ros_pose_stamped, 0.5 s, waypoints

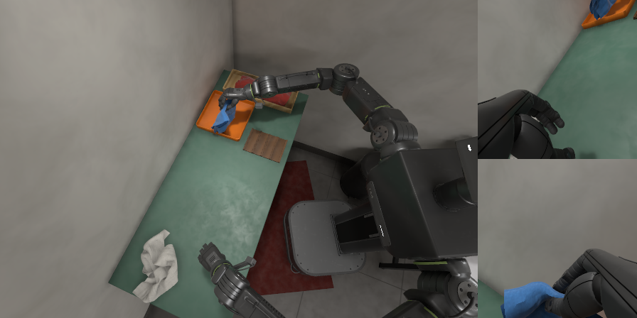R 568 -468 969, 55 23 -80, 83 -27 49, 0, tips 11 31 105, 14 44 106, 1 43 107, -10 39 102, -23 40 92. L 610 85 942, -1 0 -100, -65 76 0, 27, tips 13 -20 104, 18 -59 105, 4 -59 105, -11 -59 102, -24 -60 92. Base. Camera 533 107 1783, -2 -39 -92, -100 6 -1
right_pose: {position: {x: 0.5682, y: -0.4682, z: 0.9688}, orientation: {x: 0.738, y: 0.596, z: 0.303, w: 0.089}}
right_gripper: {position: 0.0003}
right_thumb: {thumb_x: 0.0106, thumb_y: 0.0305, thumb_z: 0.1047}
right_index: {index_x: 0.0139, index_y: 0.0440, index_z: 0.1057}
right_middle: {middle_x: 0.0014, middle_y: 0.0428, middle_z: 0.1066}
right_ring: {ring_x: -0.0102, ring_y: 0.0388, ring_z: 0.1015}
right_little: {little_x: -0.0232, little_y: 0.0397, little_z: 0.0916}
left_pose: {position: {x: 0.6102, y: 0.0849, z: 0.9417}, orientation: {x: 0.344, y: -0.939, z: 0.000, w: 0.003}}
left_gripper: {position: 0.0267}
left_thumb: {thumb_x: 0.0127, thumb_y: -0.0199, thumb_z: 0.1042}
left_index: {index_x: 0.0176, index_y: -0.0593, index_z: 0.1053}
left_middle: {middle_x: 0.0037, middle_y: -0.0590, middle_z: 0.1050}
left_ring: {ring_x: -0.0107, ring_y: -0.0589, ring_z: 0.1021}
left_little: {little_x: -0.0237, little_y: -0.0605, little_z: 0.0917}
base: {forward: 0.0000, left: 0.0000, turn_left: 0.000}

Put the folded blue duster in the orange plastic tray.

right_pose: {position: {x: 0.5951, y: -0.5439, z: 0.9710}, orientation: {x: 0.745, y: 0.589, z: 0.301, w: 0.087}}
right_gripper: {position: 0.0000}
right_thumb: {thumb_x: 0.0153, thumb_y: 0.0546, thumb_z: 0.0945}
right_index: {index_x: 0.0163, index_y: 0.0294, index_z: 0.0992}
right_middle: {middle_x: 0.0036, middle_y: 0.0342, middle_z: 0.1021}
right_ring: {ring_x: -0.0104, ring_y: 0.0385, ring_z: 0.1009}
right_little: {little_x: -0.0231, little_y: 0.0395, little_z: 0.0916}
left_pose: {position: {x: 0.6098, y: 0.0849, z: 0.9418}, orientation: {x: 0.343, y: -0.939, z: 0.000, w: 0.004}}
left_thumb: {thumb_x: 0.0128, thumb_y: -0.0196, thumb_z: 0.1042}
left_index: {index_x: 0.0176, index_y: -0.0594, index_z: 0.1053}
left_middle: {middle_x: 0.0038, middle_y: -0.0597, middle_z: 0.1051}
left_ring: {ring_x: -0.0106, ring_y: -0.0589, ring_z: 0.1023}
left_little: {little_x: -0.0233, little_y: -0.0608, little_z: 0.0919}
base: {forward: 0.0000, left: -0.0001, turn_left: 0.000}
